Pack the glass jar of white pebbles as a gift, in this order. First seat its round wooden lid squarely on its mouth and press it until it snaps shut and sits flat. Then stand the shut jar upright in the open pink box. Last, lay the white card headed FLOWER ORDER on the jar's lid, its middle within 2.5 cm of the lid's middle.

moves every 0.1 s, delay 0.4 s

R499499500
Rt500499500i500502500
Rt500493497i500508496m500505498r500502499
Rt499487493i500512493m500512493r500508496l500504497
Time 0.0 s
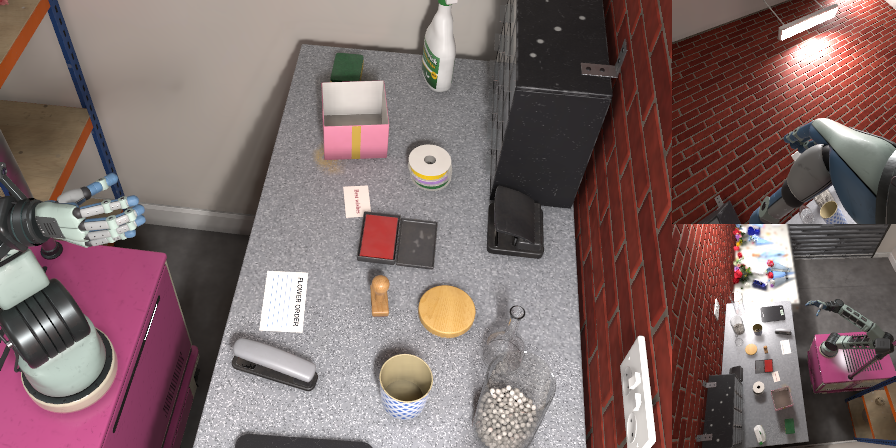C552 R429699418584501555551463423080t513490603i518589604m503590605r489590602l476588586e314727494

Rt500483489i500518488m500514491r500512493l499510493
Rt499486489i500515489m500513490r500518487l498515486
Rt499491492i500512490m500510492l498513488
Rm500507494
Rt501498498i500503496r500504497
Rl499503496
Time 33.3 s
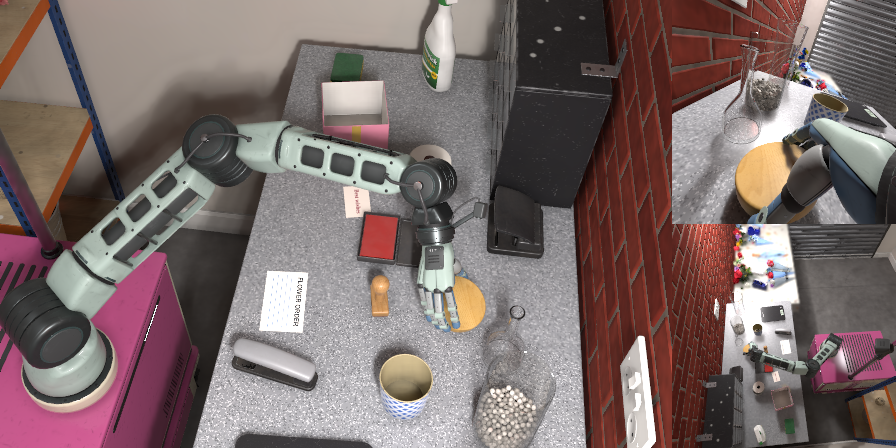C552 R553785429539590484471495404080t514486601i518584606m503593604r489588602l477584588e446767501

R497471496498495497500t498507501i500503499r501496501
R496467495498495496500t498505501i499503499m501492501e490481496
R496466494498495496500m501490502r502493502
R495465491498494496500i499501500m501491502
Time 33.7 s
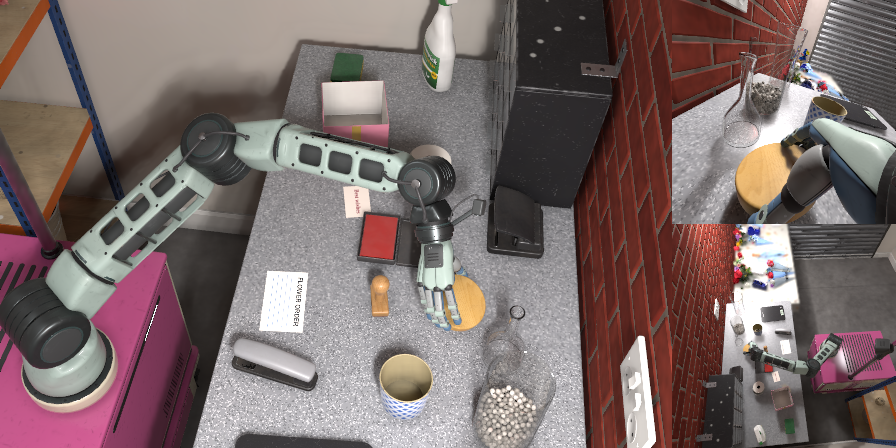C552 R553782428541590484473495404080t514487602i518580607m503593605r489589602l477583588e445765501

R496465488497494496500m501490501r501494501
R495463483497494496500t498505501i500499500m501492501r501496501
R495465480498494496500m501490501
R495466476498494495500t497507502i500498501r501495501
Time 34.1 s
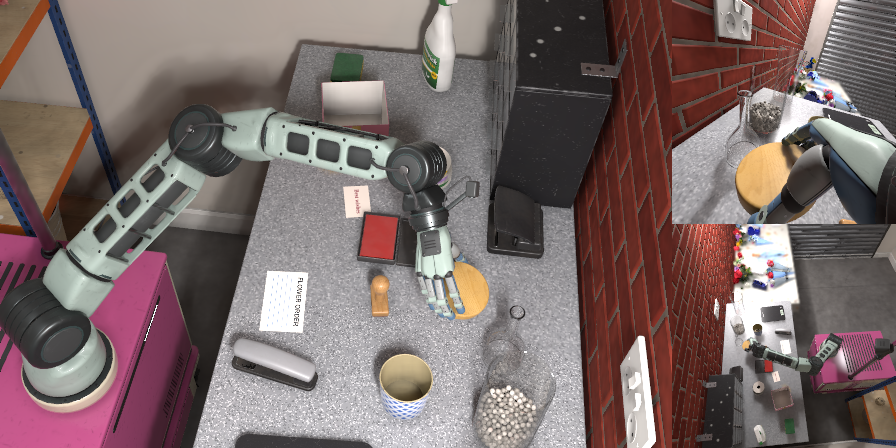C552 R552768426547587485480494402080t514487602i518583606m503593605r489589602l477583588e441758500

R496469474498494495500t497506502m500491502
R498475470498494496500t498506501i500499500m500492501r501496501
R500482465497495496500m500491501
R502489461497495496500t499506501i500501500m500493501
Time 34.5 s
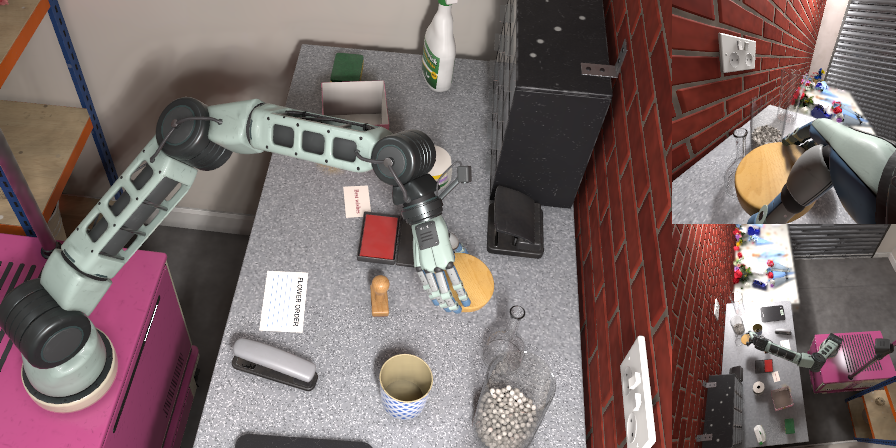C552 R551753419553584486489491401080t514486601i518583606m503593605r490589602l477583588e437750496

R504494461498495496500
R508498461499496497500t498506502i500499501m501491502
R512500464499496497500t497509502i500495501m501489502r501495501
R515501467499496497500t497512503i500494501m501488502
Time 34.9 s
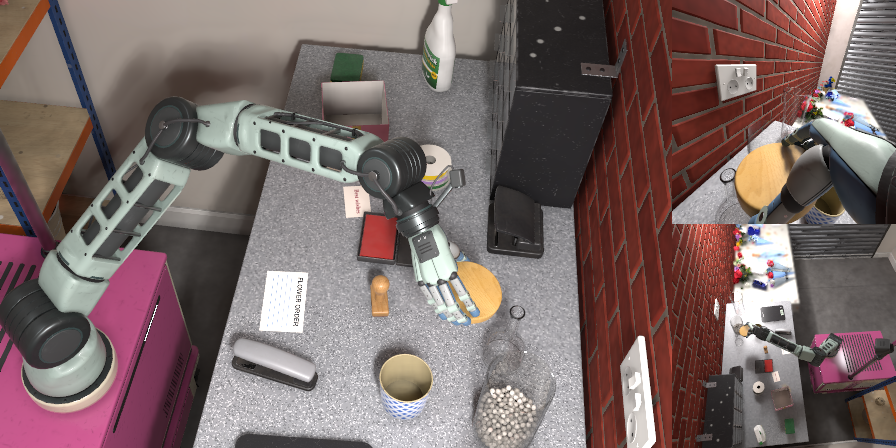C552 R550743406559580488496487401080t513486601i518582606m503593605r490589602l477583588e435742488

R518501472498497497500i500496501
R520502477499498498500t498510502i499500500m500490501r501494501
R521503481499498499500t498508502i500502499m500491501r501496501
R516501485499498499500i500503499r501494501
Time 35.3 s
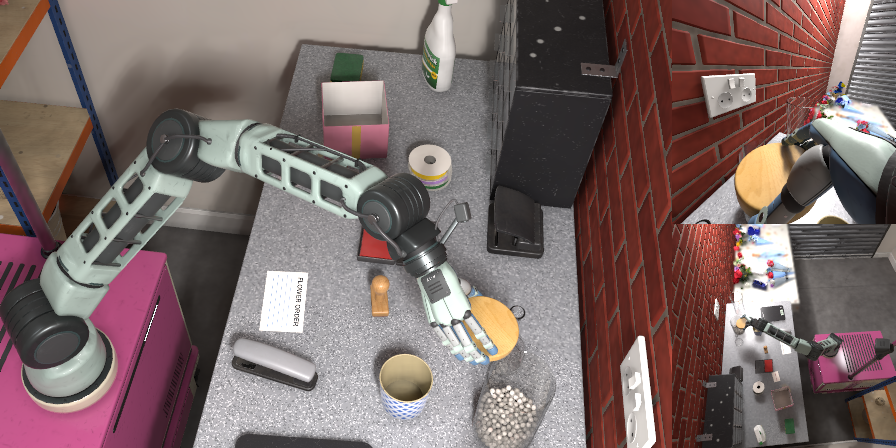C552 R554742389563577490503485401080t513485601i518582606m503592605r490588602l477583588e439739477

R510501491t498507501m501489501
R505500496500499499500
Rt498507501
R499497500500500499500t498508502i500502500m501488502
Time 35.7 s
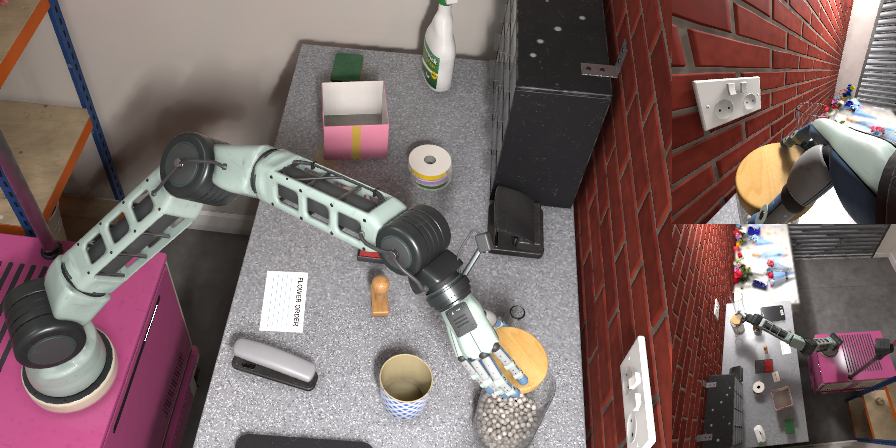C552 R563743379566575491506483402080t513487602i518580607m503593605r490589602l477583588e446742465

Rt497509502i500501500m501487502r501493502
R499500501t497511502i499500500
R499506502499500497500t497511502i499498500
R499512502499500495500t497510502r501494501
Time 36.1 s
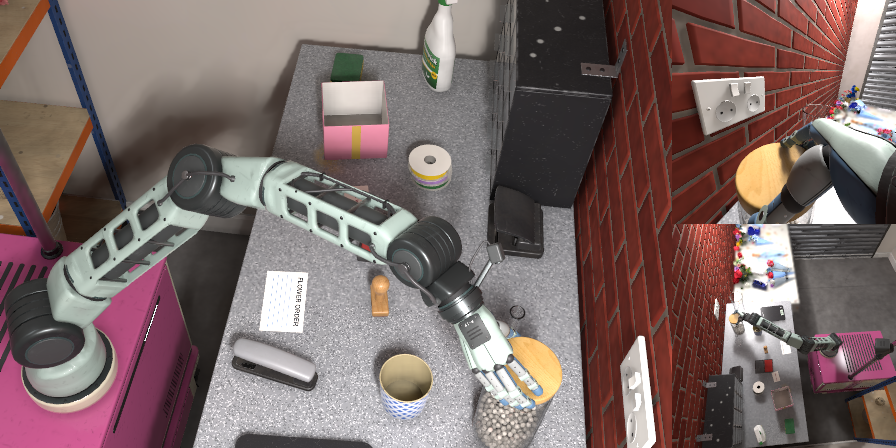C552 R566744376567574492507483402080t513487602i518580607m503593605r490589602l477583588e448743462

R499513501i500499500m501489502
R498512500t498508502i500501500m501491502r501495501
R499511500t498506501i500503499m501492501r501497501
R499509501t498505501
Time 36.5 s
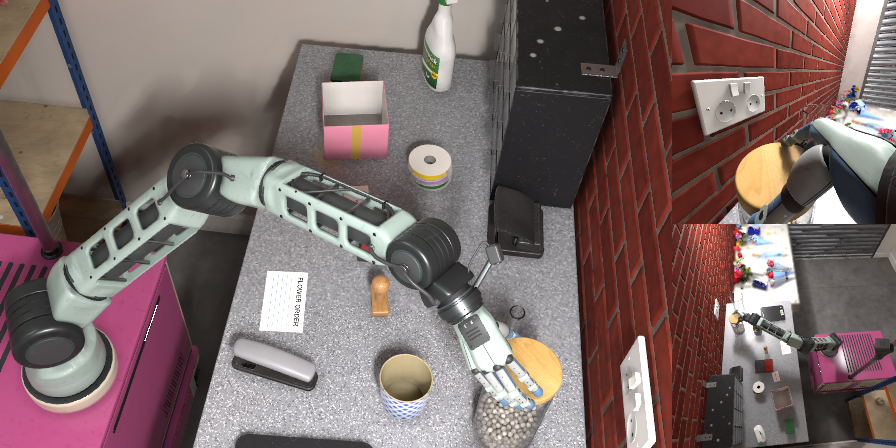C552 R567745376568573491507482402080t513487602i518581607m503593605r489589602l477583588e448744463

R499508501m501490501r501495501
R500510500500500500500t497504501m500491502
R500508500r500495501
Rt497503501i496499501m500492502
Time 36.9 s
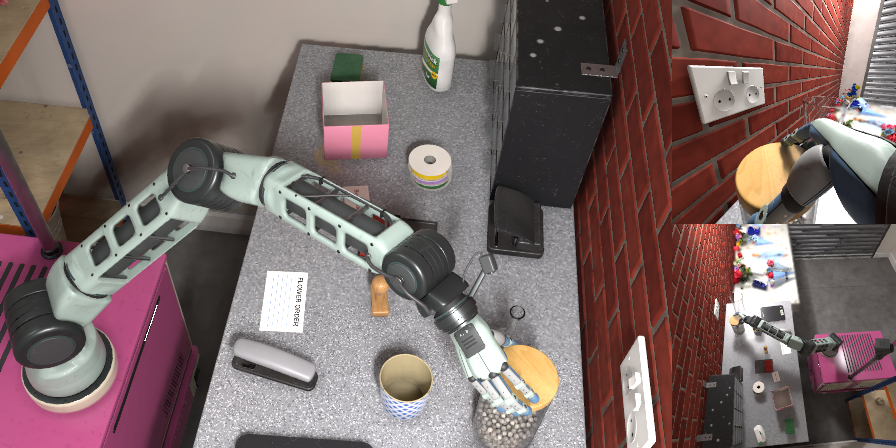C552 R567751376570571491506481402080t513487602i518581607m503593605r489589602l477583588e448744467

R501506500t497502500m500492501r500497501
Ri496499500r500498501
Rr500496501
R500503501t498505501i495496501m500489502r500495501
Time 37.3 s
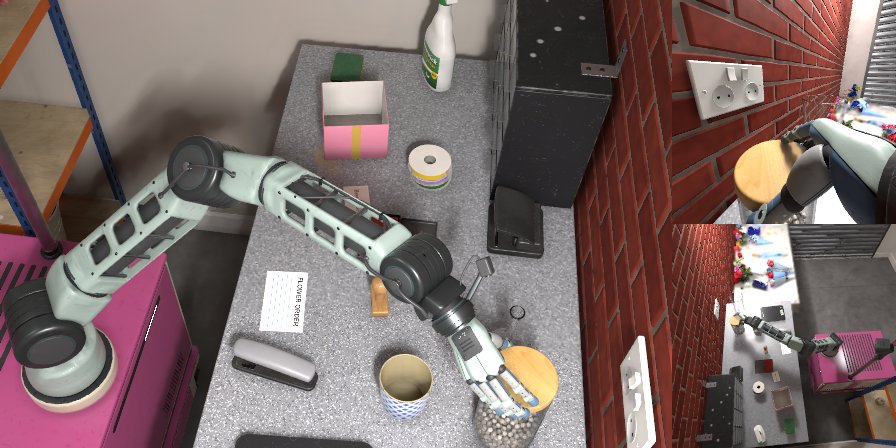C552 R566752376571570490506480402080t515487602i521584605m504594605r490590602l477583588e448745468

R500500501t497508502i495493502m500487502r500494502
R499497501i495492502
R499496501t498510502i496492501m501486502
R499496501t499511502r502495501
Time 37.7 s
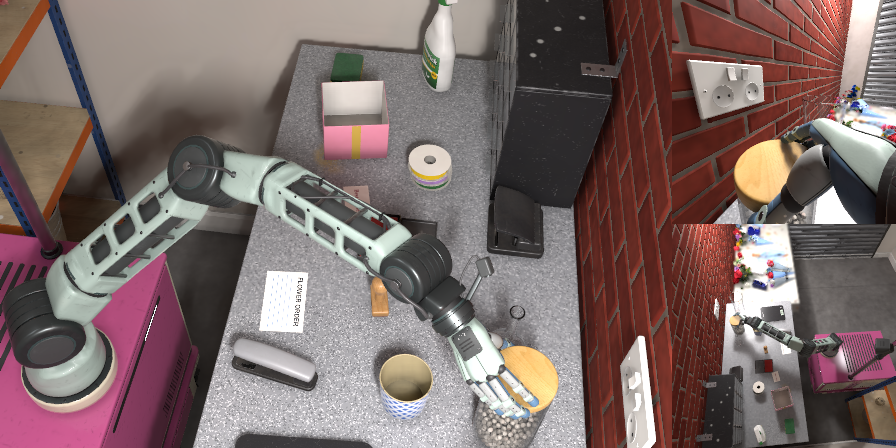C552 R566752376571570490506480402080t514487601i521585605m504594604r490590602l477583588e448745468

hold
Rt501509502i497494501m502490502
Rt501507502i497495501
Rt501505501i498497501m502493501r501497501
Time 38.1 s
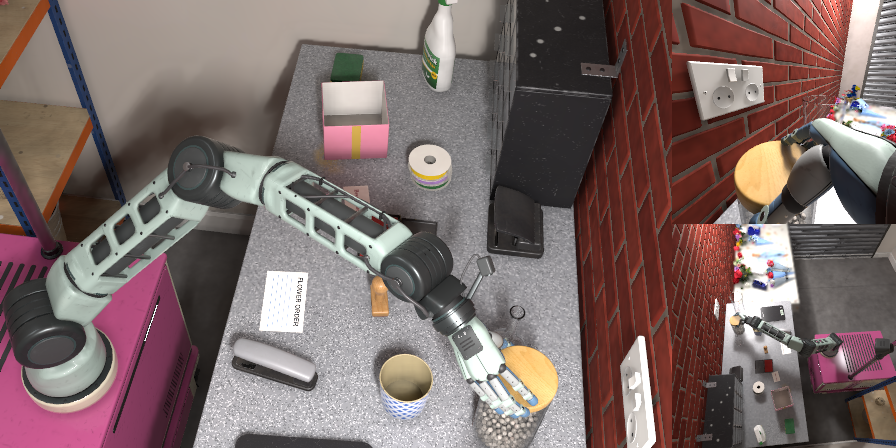C552 R566752376570570490506480402080t512487602i519583606m502593605r489589603l477583588e448745468

Rt500502500i499499500m501497500r500499500
Rt500499500i500501500m500501500r500501500l500501499
Rt500498499i500502500m500502499r500502499l500502498
Rt499497498i500504499m500503498r500503498l500504498
Rt500496498i500504499m500504497r500504498l500505497
Rt501490495i500515492m501509492r500512492l500510494
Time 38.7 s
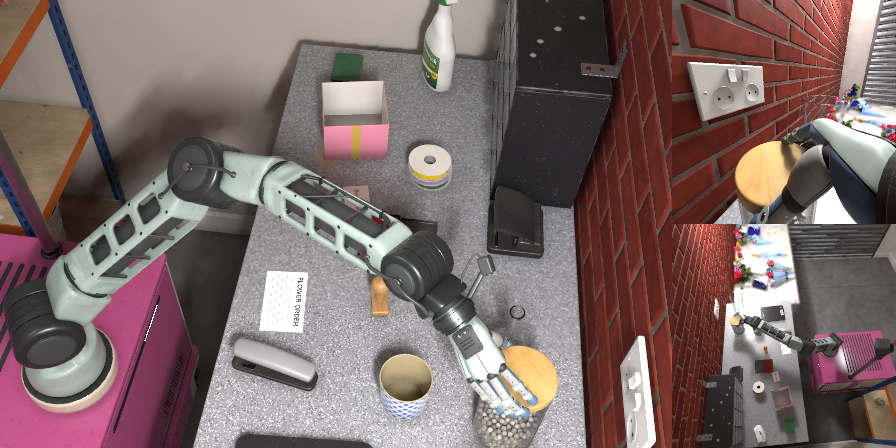C552 R566751376570571491506481402080t511487601i519583606m502594604r489590602l477583588e448744468

Ri499513493m501507494l500509494
Ri499514491r501507495l500509493
Rt499498498i499507495r501503498l500505495
Rt501499499i500506495l499504496
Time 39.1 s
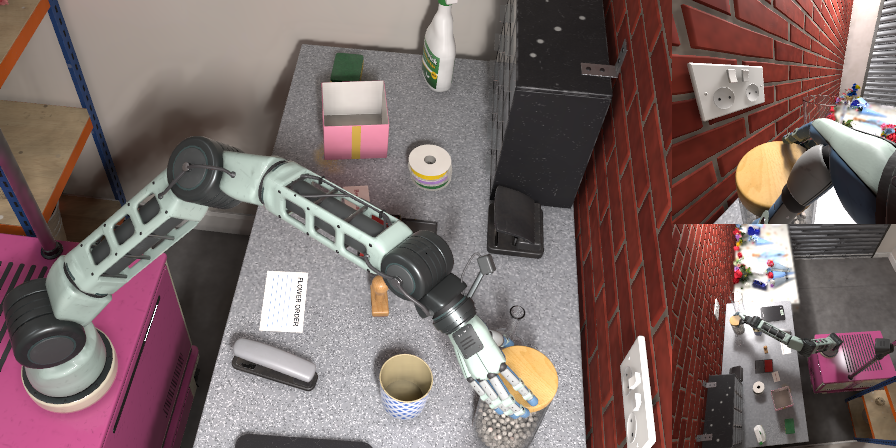C552 R566751377570571491506481402080t511483599i519587605m502598602r489594600l477587586e447744467

Ri500503497l499503497
R498499500t501497497i500505496m500503497r500504497l499505495
R496501500503501499500t500494494i500507494m500507494r500508494l498508491e497496499
R493503500507503497500m500506495r500507494l498507492e495494499
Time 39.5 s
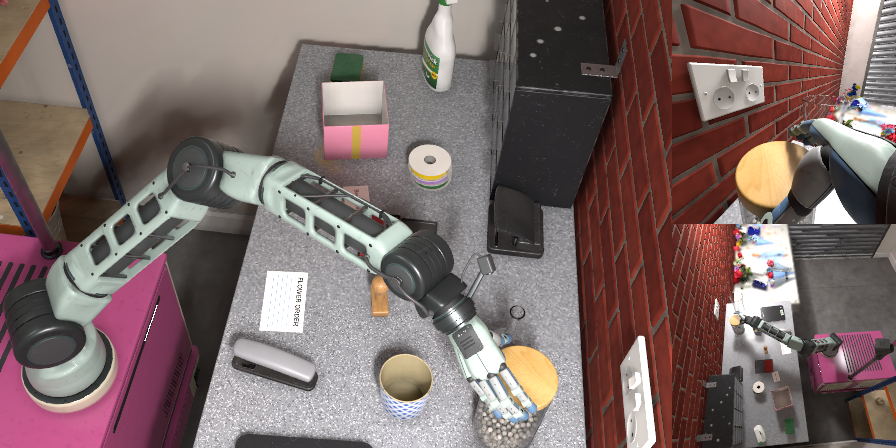C552 R566751377570571491506481402080t512476596i518601597m503604597r490603594l477596579e447744467

R489505499511504496500
R487509500512504494500t500498498
R489510500509503490500l499503496
R493511500505502486500
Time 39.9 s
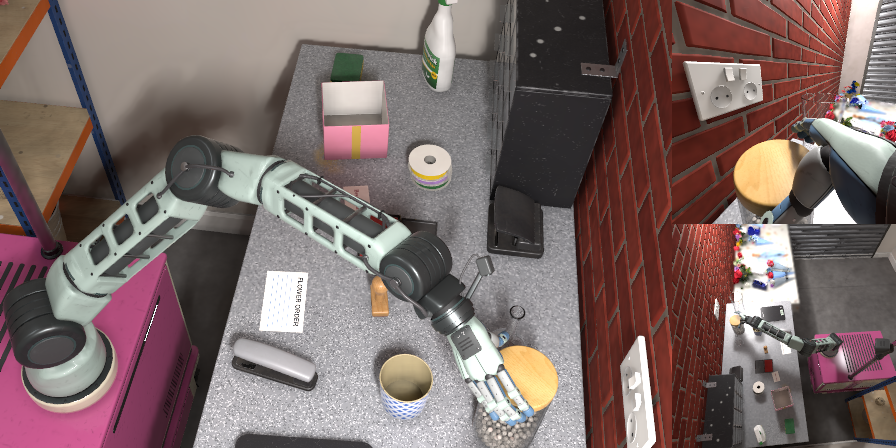C552 R565752377571570493505484401080t513471591i518607592m503608593r490609590l476601575e447744467

R496512500502501484500
R498512501500500484500
R501511501500500486500
R504508501500500489500
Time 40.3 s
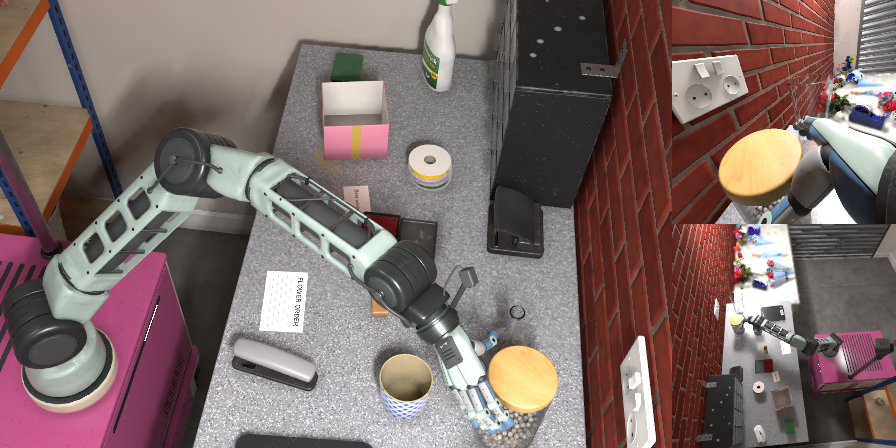C552 R561756377579561499499499400080t512469589i518610590m503611591r490611587l475604572e443740469

R508506501500500494500
R510503500
R507501500
hold
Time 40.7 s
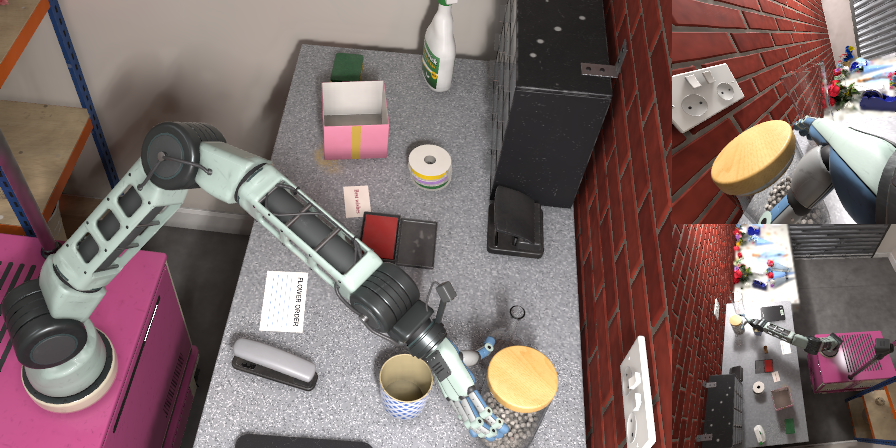C552 R562761377591542499499500400080t513469589i518610590m503611591r490611587l474604571e438735469

hold
Rt500503503i500496503m500495503r500496504l501496505
Rt500505504i500495504m500495504r500495504
Rt500504504i500495504m500495504r500495504l501495505
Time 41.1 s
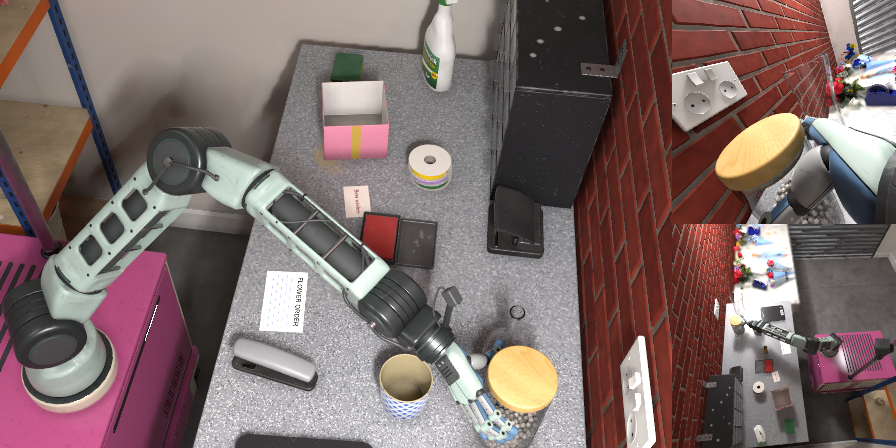C552 R566762377592539499498500400080t512469589i518610590m503611591r490611587l474605570e440737468

Rt500503503i500496504m500496504r500494504l501495505
Ri500495504m500495504r500495504l501496504
Rt500502502i500495504m500495504r500495504l501497503
Rt500502502i500493505m500494504r500496503l500496504
R499499500t500504502i500494504m500494503r500495503l500495504
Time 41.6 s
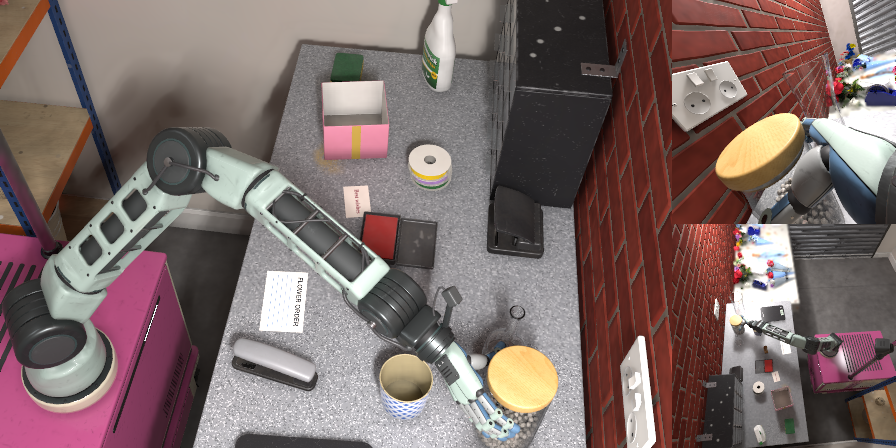C552 R566762377592539499499500400080t513473593i518605594m503606595r490606591l476600576e440737468

Rt500504503i500498501m500494504r500495503
Rt500505503m500495503r500495503l500496503
Rt500504503m500495503r500496503l500496503
Rt500505502m500499500r500496503l500494504
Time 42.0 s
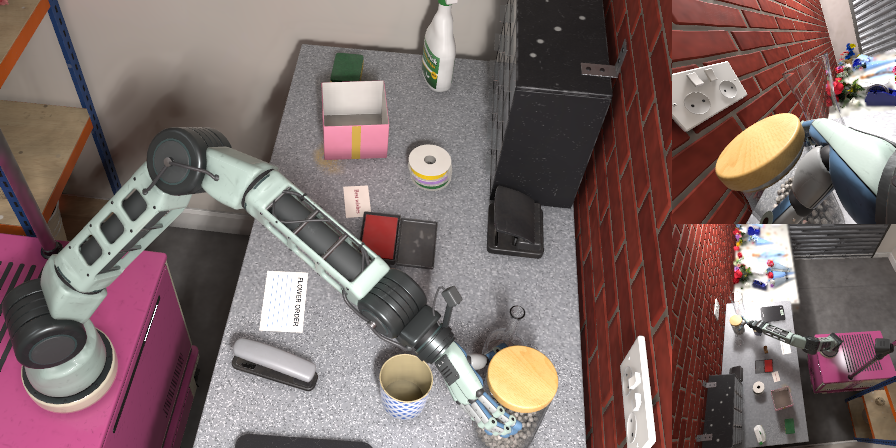C552 R566762377592539499498500400080t513475595i518600599m503599600r490600596l476595580e440737468

Rt500504502r500495503l500495503
Rt500505502r500494502l500496502
Rt500504502r500498500
Rt500504502
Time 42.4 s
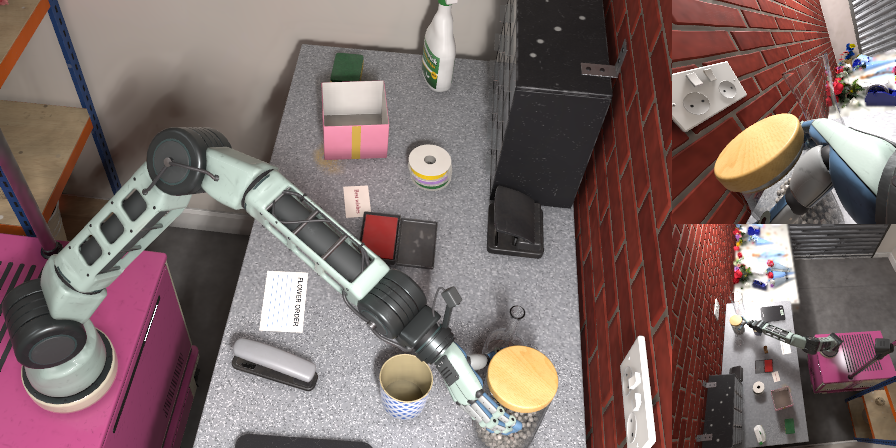C552 R565762377592539499498500400080t513481599i518599599m503595603r490595600l476590584e440737468

Rt500504502l500501500
Rt500503502r500499500
Rt500505501i500495502m500497500l500503498
Rt501520504i499488505m500493502r500497501
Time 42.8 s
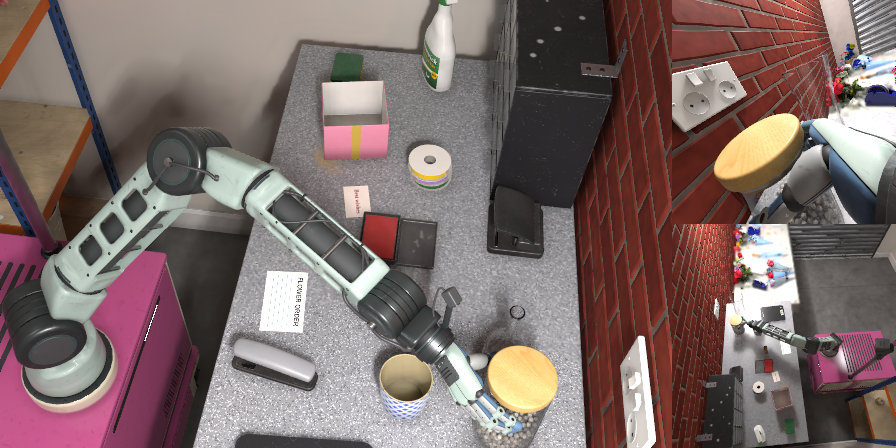C552 R566762377592539499498500400080t512486601i518599599m503595602r490593601l476585587e440737468

Rt502536503i499481506m500488502r500495502
Rt502538501i499480506m500487502r500493502
Rm500487502
Rr500493502
hold
